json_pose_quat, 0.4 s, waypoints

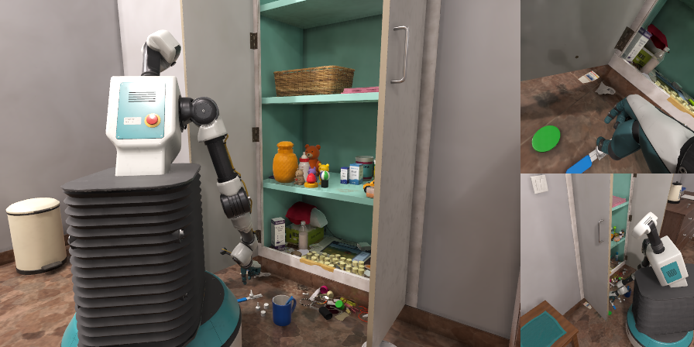R 394 -329 80, 13 7 -99, 84 -53 7, 16, tips 15 25 124, 15 69 125, 6 43 75, -10 40 66, -21 39 59. Camera -1030 -253 860, 98 -10 -19, -11 -99 -2
{"arm": {"position": [0.394, -0.329, 0.080], "rotation": [0.001, 0.873, 0.483, 0.074], "gripper": 0.016, "thumb": [0.015, 0.025, 0.124], "index": [0.015, 0.069, 0.125], "middle": [0.006, 0.043, 0.075], "ring": [-0.010, 0.040, 0.066], "little": [-0.021, 0.039, 0.059]}}

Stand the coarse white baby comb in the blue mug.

{"arm": {"position": [0.376, -0.349, 0.068], "rotation": [0.000, 0.881, 0.472, 0.029], "middle": [0.006, 0.043, 0.074], "ring": [-0.010, 0.040, 0.067]}}
